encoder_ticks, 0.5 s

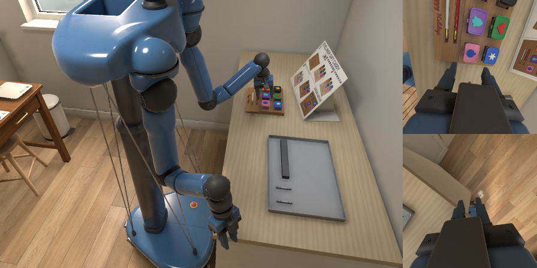R joints 40 -6 136 0 -114 0, 331 -427 960, 22 -18 -96, -64 -77 0, 28. L joints 30 8 119 0 -114 60, 437 423 951, 19 12 -97, 98 -1 19, 60. Torso joints 697. Base. Camera 335 -897 1840, -14 73 -67, 99 17 -1
2504,1980,3600,2048,752,2047,28,2390,2139,3402,2045,750,2730,60,697,0,0,2048

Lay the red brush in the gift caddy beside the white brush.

done
